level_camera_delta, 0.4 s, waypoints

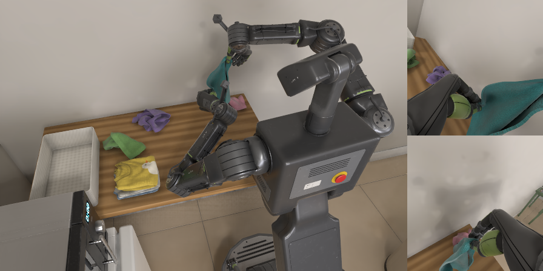R 81 613 1043, -37 88 30, 65 2 76, 0, tips 10 38 125, 21 52 126, 4 54 128, -13 47 122, -28 49 110. L 7 747 1008, 26 36 90, 96 0 -28, 0, tips 14 -40 125, 20 -52 126, 4 -51 126, -13 -47 122, -28 -49 110. Base. Camera 1863, -2 71 71, 100 3 0

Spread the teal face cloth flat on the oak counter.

R502501499502494497499t508525491i499489495m500489495r500500500l500500500 L495495495498508500500t504476491i500514495m501507496r500500500l500500500 B500500500
